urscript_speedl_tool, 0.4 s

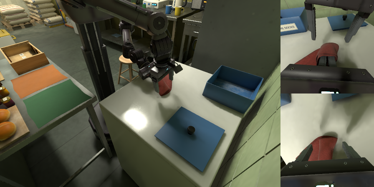R 102 414 525, 16 98 14, -74 21 -64, 92. L 89 446 566, 59 45 -67, -79 16 -59, 4. Base. Camera 478, -3 67 74, 100 4 0

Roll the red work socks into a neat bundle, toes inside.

speedl(in_tool([0.004, 0.000, 0.083, 0.00, 0.00, 0.00]), a=5) # right
rq_move(43) # right
speedl(in_tool([0.000, -0.001, 0.000, 0.00, 0.00, 0.00]), a=5) # left
rq_move(255) # left
set_base([0.000, 0.000, 0.000])
